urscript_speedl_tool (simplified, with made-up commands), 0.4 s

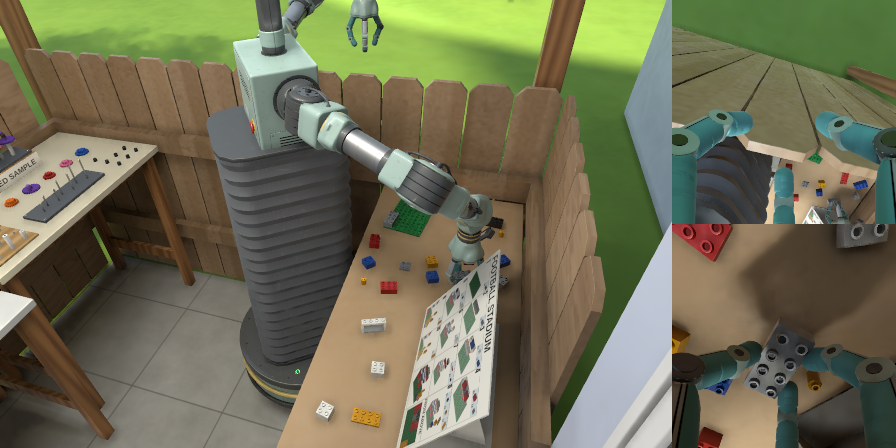R 307 964 911, 0 100 0, 7 0 -100, 34, tips 0 -29 146, 18 14 144, -18 14 144. L 71 535 1596, 0 100 1, 88 0 48, 59, tips 0 38 147, 33 -19 147, -33 -19 147. Base. Camera 1014, -3 64 77, 100 5 0

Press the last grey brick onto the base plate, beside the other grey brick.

right: speedl(in_tool([-0.054, -0.203, -0.039, 0.02, -0.02, -0.52]), a=5)
right: rq_move(221)
right: set_thumb([0.000, 0.000, 0.000])
right: set_index([0.000, 0.000, 0.000])
right: set_middle([0.000, 0.000, 0.000])
left: speedl(in_tool([-0.001, -0.001, 0.000, 0.00, 0.00, 0.00]), a=5)
left: rq_move(148)
left: set_thumb([0.000, 0.000, 0.000])
left: set_index([0.000, 0.000, 0.000])
left: set_middle([0.000, 0.000, 0.000])
set_base([0.000, 0.000, 0.000])
